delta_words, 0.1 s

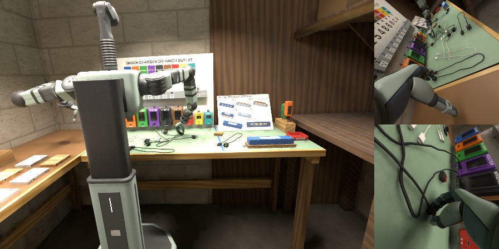R -65 432 1396, 18 94 28, -83 0 55, 19, tips 13 23 105, 20 55 106, 5 55 106, -8 34 56. L -742 273 1273, 1 100 0, -92 1 -38, 81, tips 13 10 103, 18 -89 104, 3 -90 105, -11 -90 102. Base. Camera 447, -1 25 97, 100 5 0

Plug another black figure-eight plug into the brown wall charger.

R right 2 down 2 near 2 tipaway 0 close 19t504533485i498485494m500484492r500500497 L right 0 B500500500
